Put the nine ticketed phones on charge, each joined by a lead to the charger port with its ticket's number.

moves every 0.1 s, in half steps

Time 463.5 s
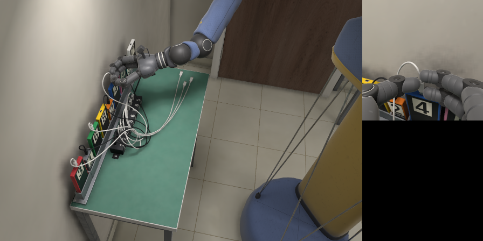C553 R443725470406530484487511599001t500485660i515504660m485512660e575658574

R502508500500500498500t500509495i500495497m500494497
R502512500t500510494i500494496m500493497
R502516500502500498500
R504518497501500496500
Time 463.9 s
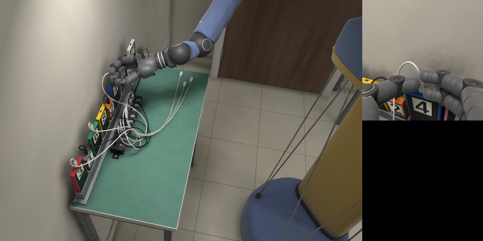C553 R443726470406531484487511599001t500485660i515504660m485512660e575658574

hold
hold
hold
hold
R502506500
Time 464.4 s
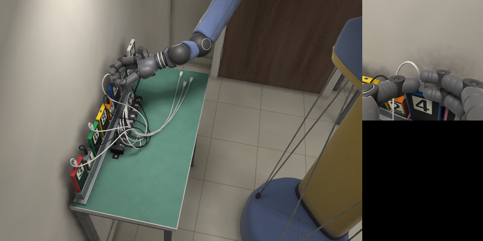C553 R443727470407533484487511599001t500485660i515504660m485512660e575658574

R502502500
R502496500
R502492500
hold
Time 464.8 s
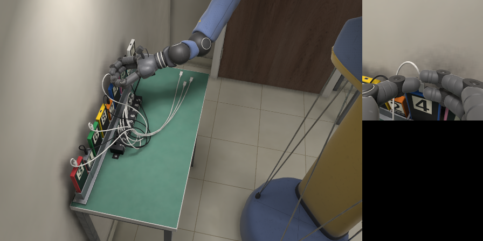C553 R443726470407533484487511599001t500485660i515504660m485512660e575657574

hold
hold
Rt500509495i500496497m500494497
R502498498t500503497i500504499m500499499
Rt500497499i500512500m500505500
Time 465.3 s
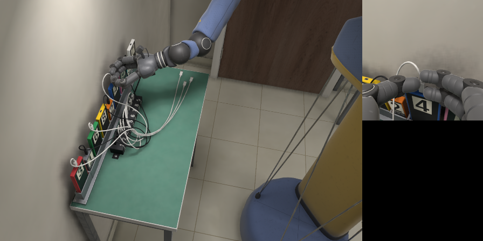C553 R443726470407533484488511599001t500485660i515505660m485512660e575658574

Rt500494499i500514500m500507500
Rt500493500i500512501m500507500
Rt500497500i500506501m500504500
hold
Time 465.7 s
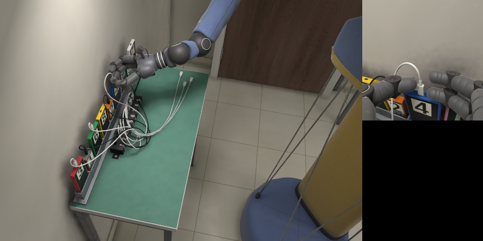C553 R443726470407533484488511599018t500479659i515519660m485519660e575658574

Rm500502501
R506496499
hold
hold
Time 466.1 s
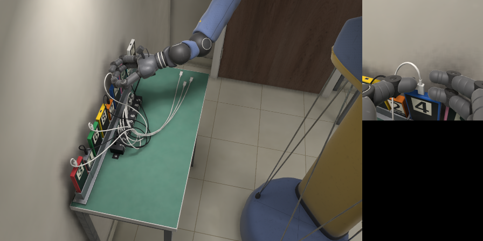C553 R444726470407533484488511599018t500479659i515519660m485520660e575658574

hold
R512494496
R522492495
R527490494m500499500
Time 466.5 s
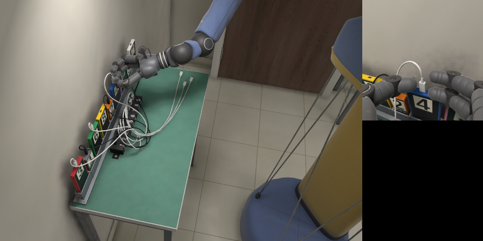C553 R446726470407533484488511599018t500479659i515519660m485520660e576657575

R531488494502502502500
R551474487511508509500e517524492
R572462480520514515500
R574462492524508511500e537542489
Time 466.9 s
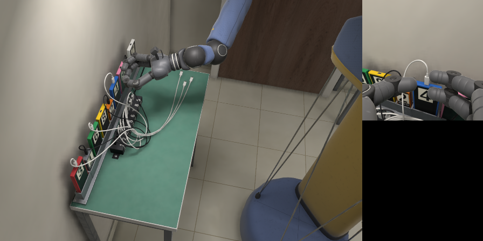C553 R455721468405529491491504600018t500479659i515519660m485519660e579663573

R557472517524494499500e518466530
R541476537523484493500e490390562
R536480542521480489500
R529486539519480487500
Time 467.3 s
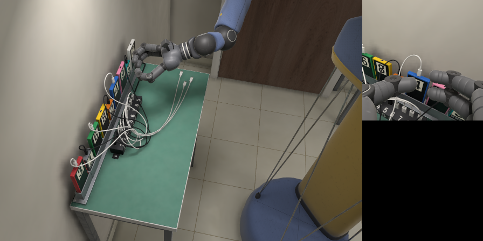C553 R466717474408536487481487597018t500479659i515519660m485519660e579647582

R525486535516480486500
R523486533514480486500
R523486533514480486500
R523490535516480486500
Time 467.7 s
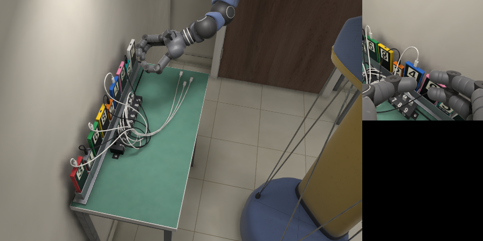C553 R470715481414546479466479592018t500479659i515519660m485519660e570615588

R525492537516478484500
R528498541518476482500e449336482
R530500542520476481500e461352481
R530500544520476481500e479378481
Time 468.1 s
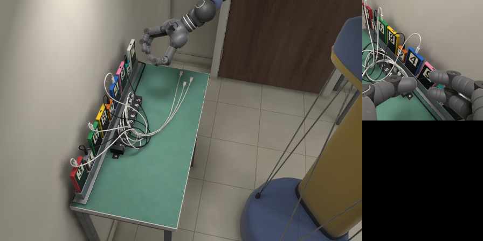C553 R475715490424559472449473582018t500479659i515519660m485519660e560584586

R539520547523472479500e492404487
R547546550529466474500e496436488
R557570553532464470500e493458491
R564580558536460467500e489478489
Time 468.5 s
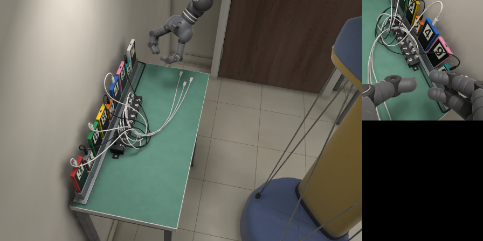C553 R486727501443577470427470561018t500479659i515519660m485519660e558569583

R567586562538458465500i500499500m500499500e487500492
R566588560539460461500t500503499i500497499m500497499
R560578555537466461500t500501500i500499500m500499500
R550566546533474461500t500503499i500498499m500497499
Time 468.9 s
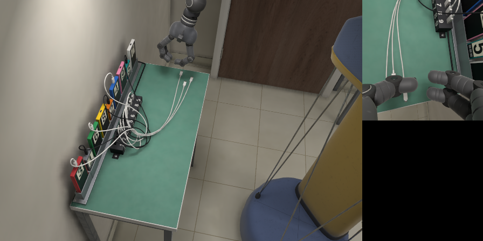C553 R498743512469593479409477535015t500481658i515518660m485518660e557572583

R541556537529482462500t500500501i500499500m500499500
R532546530526488466500m500500501
R528538527525492473500m500501500
R523528519517494480500i500501500
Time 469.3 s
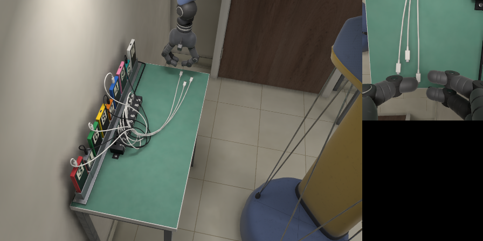C553 R506755520495600496403496522014t500481659i515517660m485517660e561593587

R515518508512496486500
R508506501507498493500
R504502497
hold
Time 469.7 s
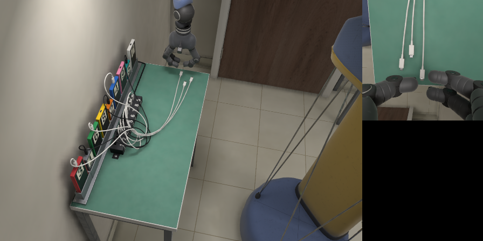C553 R507757522499600500402500520014t500481659i515518660m485517660e564604587

hold
hold
hold
R503512496500498498500
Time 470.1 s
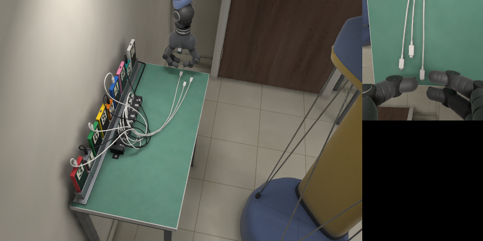C553 R507757522500600500402500520014t500481659i515518660m485517660e564605587

R503530496
R503550494500498498500
R503560494500496498500
R505552493e523584491
